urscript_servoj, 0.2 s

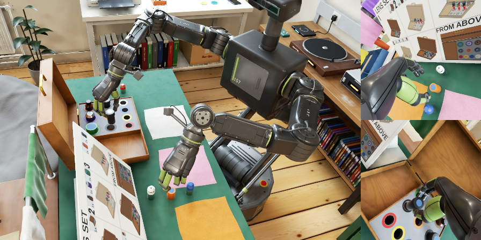R joints 112 39 -108 79 87 -61 41, 623 -217 890, -5 3 -100, 100 4 -5, 26, tips 16 25 124, 24 66 125, 6 66 126, -10 43 56, -22 42 51. L joints 98 29 -85 80 -119 85 -113, 628 155 888, 0 -1 -100, -96 -28 0, 50, tips 15 -14 124, 24 -79 126, 6 -79 125, -10 -40 66, -21 -39 59. Torso joints 236. Base. Camera 991 526 1635, -51 -51 -69, -76 65 8
servoj([1.9610, 0.6792, -1.8904, 1.3795, 1.5231, -1.0693, 0.7193]) # right
rq_move(187) # right
set_thumb([0.016, 0.025, 0.124]) # right
set_index([0.024, 0.066, 0.125]) # right
set_middle([0.006, 0.066, 0.126]) # right
set_ring([-0.010, 0.043, 0.056]) # right
set_little([-0.022, 0.042, 0.051]) # right
servoj([1.7018, 0.5032, -1.4815, 1.3920, -2.0793, 1.4749, -1.9768]) # left
rq_move(123) # left
set_thumb([0.015, -0.014, 0.124]) # left
set_index([0.024, -0.079, 0.126]) # left
set_middle([0.006, -0.079, 0.125]) # left
set_ring([-0.010, -0.040, 0.066]) # left
set_little([-0.021, -0.039, 0.059]) # left
set_torso([0.236])
set_base([0.000, 0.000, 0.0000])

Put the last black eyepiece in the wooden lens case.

servoj([1.9251, 0.6840, -1.8999, 1.3914, 1.4779, -1.0267, 0.7508]) # right
rq_move(226) # right
set_thumb([0.017, 0.039, 0.121]) # right
set_index([0.023, 0.060, 0.124]) # right
set_middle([0.006, 0.058, 0.123]) # right
set_ring([-0.011, 0.043, 0.056]) # right
servoj([1.7020, 0.5046, -1.4810, 1.3941, -2.0787, 1.4755, -1.9762]) # left
rq_move(124) # left
set_index([0.024, -0.078, 0.126]) # left
set_middle([0.006, -0.078, 0.125]) # left
set_little([-0.021, -0.039, 0.060]) # left
